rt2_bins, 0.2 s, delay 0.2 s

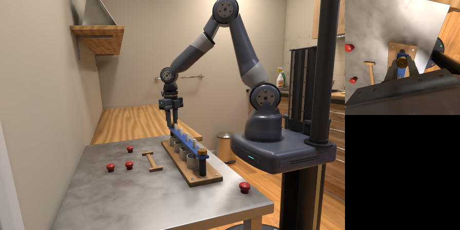R 396 -206 104, 0 0 -100, -90 -43 0, 27. Base. Camera 644 725 342, -26 -95 -20, -96 27 -6

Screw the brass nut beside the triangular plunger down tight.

0 128 128 128 128 128 70 220 128 128 128
